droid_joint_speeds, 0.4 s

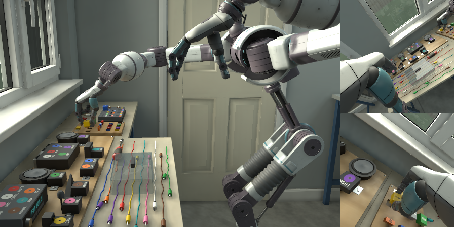R joints 114 28 -93 94 49 -70 72, 840 16 70, 0 0 -100, 100 5 0, 7, tips 20 40 152, 23 81 154, 9 54 83. L joints 102 131 -53 128 112 -63 3, 362 582 369, 0 0 -100, -100 0 0, 119, tips 22 14 152, 30 -130 154, 6 -130 154. Torso joints 389. Base. Camera 445 1503 487, 0 -97 -25, -100 0 0

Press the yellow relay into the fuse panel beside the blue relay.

[0.07, 0.35, -0.01, 0.20, 0.07, 0.06, -0.10, 1.00, 0.000, 0.000, 0.000, 0.000, 0.000, 0.000, 0.000, 0.002, -0.008, 0.00, 0.00, 0.00, 0.00, 0.00, 0.00, 0.00, 0.00, 0.000, 0.000, 0.000, 0.000, 0.000, 0.000, 0.000, 0.000, 0.000, -0.002, 0.000, 0.000, 0.000]
